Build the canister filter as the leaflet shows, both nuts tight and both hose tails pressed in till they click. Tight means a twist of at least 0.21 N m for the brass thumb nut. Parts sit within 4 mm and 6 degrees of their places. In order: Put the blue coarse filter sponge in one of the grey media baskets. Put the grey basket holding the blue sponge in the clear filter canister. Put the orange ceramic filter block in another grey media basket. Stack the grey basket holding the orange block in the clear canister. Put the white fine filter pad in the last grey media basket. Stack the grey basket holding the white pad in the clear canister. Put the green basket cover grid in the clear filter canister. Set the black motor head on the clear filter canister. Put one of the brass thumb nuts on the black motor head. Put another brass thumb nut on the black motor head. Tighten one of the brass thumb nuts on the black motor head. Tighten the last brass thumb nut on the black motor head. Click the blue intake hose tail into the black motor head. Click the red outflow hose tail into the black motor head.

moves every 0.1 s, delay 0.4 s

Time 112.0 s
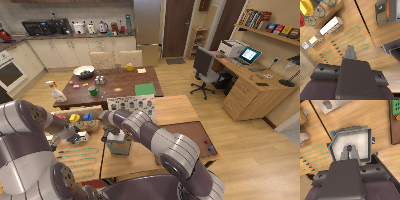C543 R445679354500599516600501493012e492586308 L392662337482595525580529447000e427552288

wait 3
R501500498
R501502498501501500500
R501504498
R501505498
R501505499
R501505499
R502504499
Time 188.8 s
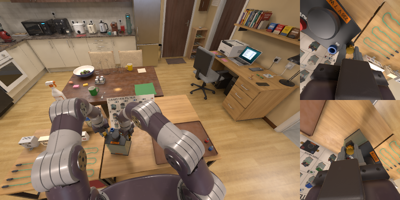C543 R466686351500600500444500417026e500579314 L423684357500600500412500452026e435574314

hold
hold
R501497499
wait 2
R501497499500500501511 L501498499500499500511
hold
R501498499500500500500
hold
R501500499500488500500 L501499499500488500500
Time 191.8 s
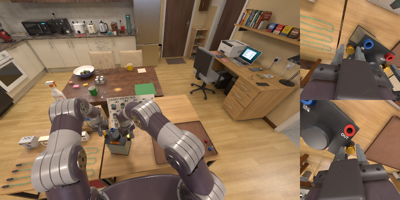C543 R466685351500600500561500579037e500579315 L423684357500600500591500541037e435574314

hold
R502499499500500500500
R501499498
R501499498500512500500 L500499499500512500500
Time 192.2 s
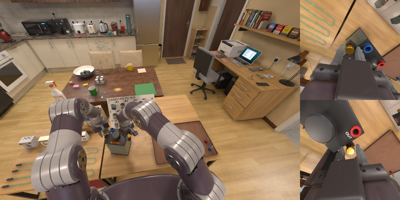C543 R466685352501600499553500585037e500579315 L423684357500600500586500551037e435574314

R501499498500533500500 L500499499500533500500
R501499498500547500500 L500499499501548500500
R501499498500552500500 L500499499501553499500
R501499499500553500500 L500499499500553499500
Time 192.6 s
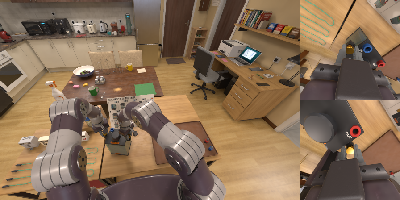C543 R466685351500600500554500584026e500579314 L423684357500600500587500550026e435574314

R501499499499553500500 L500499499500554499500
R501499499500554500500 L500499499500554499500
R501499499500554500500 L499499499500554499500
R501499499500553501500 L499499499500554499500
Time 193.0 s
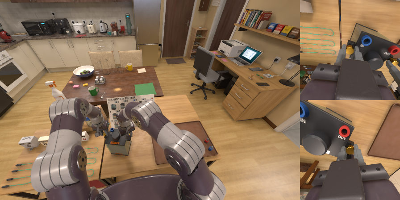C543 R466685351500600500592500540026e500579314 L423684357500600500600500494026e435574314

R501499499500553501500 L499499499500554499500
R501499499500541500500 L499499499500542500500
R501499499500521500500 L499499499500522500500
hold
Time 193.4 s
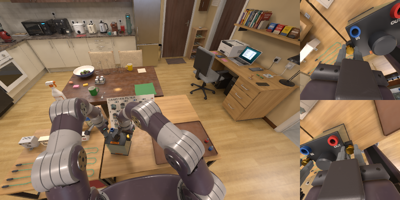C543 R466685351500600500593500463026e499579315 L423684358500600500567500425026e435574314

hold
hold
R500499499500512500500 L499499500500512500500
R500499499500521500500 L499499500500521500500
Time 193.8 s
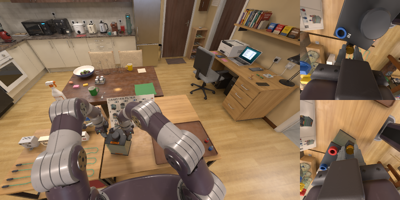C543 R466685351500600500559500419026e499579315 L423684357500600500516500401026e435574314

R500499499500516500500 L499499500500517500500
L499499499
R501499501501502500500
hold
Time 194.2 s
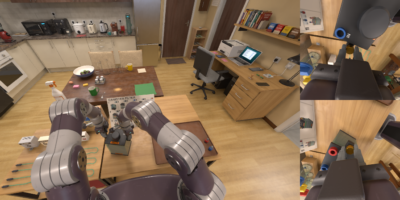C543 R466685351500600500553500415026e499579315 L423684357501600500509500400026e435574314

hold
R500499501501512500500 L499499499500513500500
R500499501501522500500 L499499499500522500500
R500499501500517500500 L500499499500517501500
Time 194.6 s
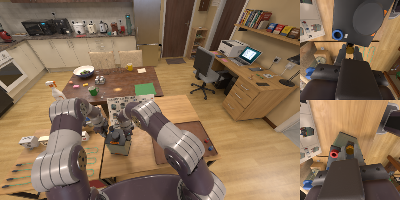C543 R466686351500600500541500409026e500579315 L423684358501600500495500400026e435574314

L500499499500508501500
hold
hold
R500499502501513500500
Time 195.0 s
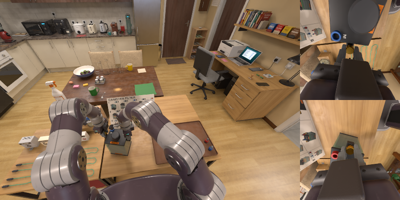C543 R466686351500600500524500403026e499579315 L423684358501600500478500403026e435574314

R500499502501523500500
R500499502501518501500
hold
hold
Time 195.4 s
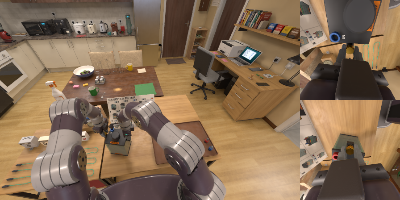C543 R466686351500600499522499402026e500579315 L423684358500600501475501403026e435574314

R499499502501502500514 L500499499500501500514
hold
hold
L501498499500501500500
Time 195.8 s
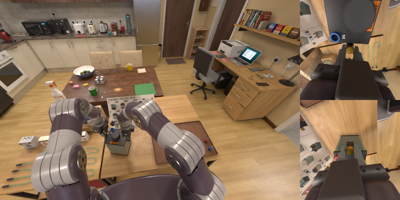C543 R466686351500600499501499400026e500579315 L423684358500600501475501403026e435574314

hold
hold
hold
hold
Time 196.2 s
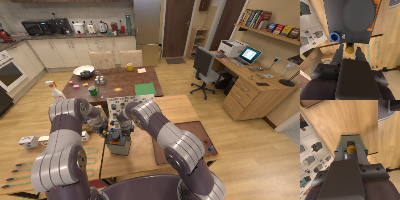C543 R466686351500600500500500400040e500579314 L423684357500600500474500403040e435574313

hold
hold
hold
hold
R502493499 L502491498
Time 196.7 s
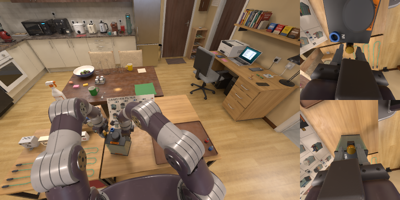C543 R466686351500600500499500400040e500579315 L423684357500600500473500404040e435574314

R505485500500499500500 L502481497501497500500
R517476503502494502500 L502474495505485501500
R531472507505487503500 L503472494510471502500
R545473511507483504500 L504471493513463501500
R553475513509481503500 L504471493514461499500
R557478514510480502500 L503473494514464497500
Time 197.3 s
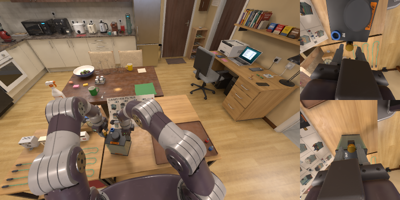C543 R469680352499600501503501400040e503574313 L423678356500600504482503402040e436568309

R558481515511481500500 L502477494512469496500
R555483515511483498500 L501484495509478497500
R551484514511484497500 L501490497505487498500
R544486511509487496500 L501495499502494499500
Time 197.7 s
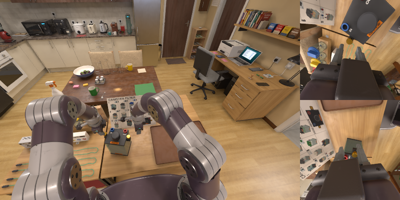C543 R489669358492599513529514405040e518561310 L424666354494597522536523409040e439557298

R535489509508491496500 L500498499
R524492506505494496500
R515495503503496497500 L500499499500500500500
hold
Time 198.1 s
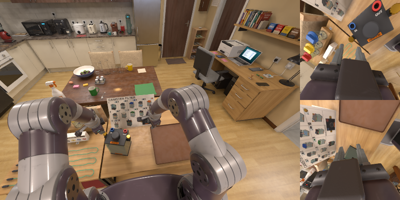C543 R508664363490597524548526416040e528556307 L424661353492595530556529422040e440554293

hold
hold
R501499499
hold
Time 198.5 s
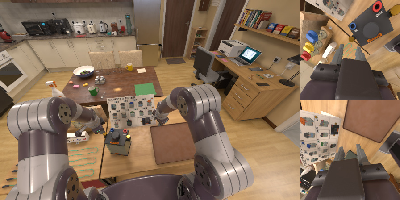C543 R517661365492595530557529423040e534553304 L424661353492595530556529423040e440553292

B499499497
B497495486
B494490471
B491485456
B488481444
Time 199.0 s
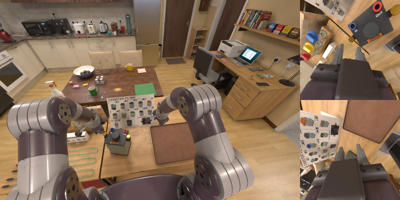C543 R517661365492595530556529423040e534553304 L424661353492595530556529423040e441553292

B486478435
B484477429
B483476427
B484476428
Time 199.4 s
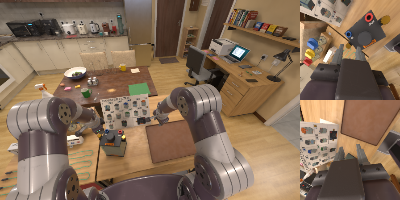C543 R518661365492595530556529423040e538553302 L425661353492595530556529423040e444553293

B485478433
B487481441
L499500499 B490484452
B493488466
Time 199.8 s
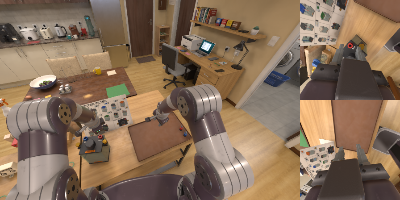C543 R517661365492595530556529423040e537553302 L424661353492595530556529423040e443553293

B496494482
B499498491
B504499487
B508498474
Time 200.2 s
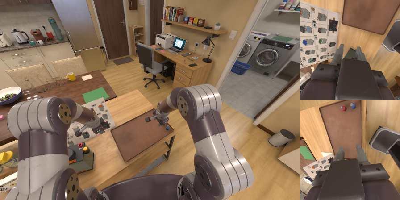C543 R517661365492595530556529423040e533553304 L423661353492595530556529423040e440553293

B512496459
B515494447
B517493437
B519492430
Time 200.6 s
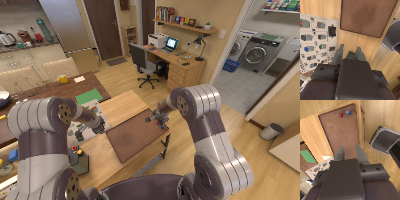C543 R517660366492595530556529423040e536553305 L424661354492595530556529423040e442553295

B520492426
B521492425
B520492427
B519492432
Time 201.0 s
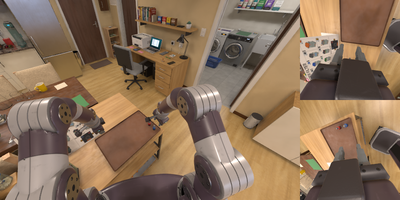C543 R517661365492595530556529423040e534553304 L424661353492595530556529423040e441553293

B516493440
B514495450
B510496462
B507498477
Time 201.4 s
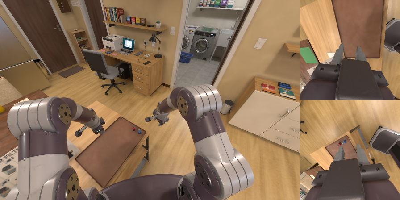C543 R517661365492595529556529423040e536553303 L424661353492595529556529423040e442553294

B503499491
hold
hold
hold
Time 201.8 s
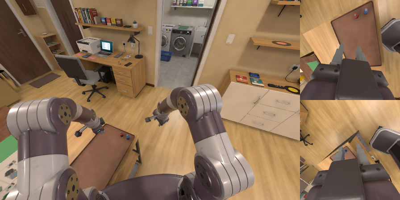C543 R517661365492595529556529423040e534553303 L424661353492595529556529423040e440553292

hold
L501500500
L504506501499497499500
L507513503499493497500
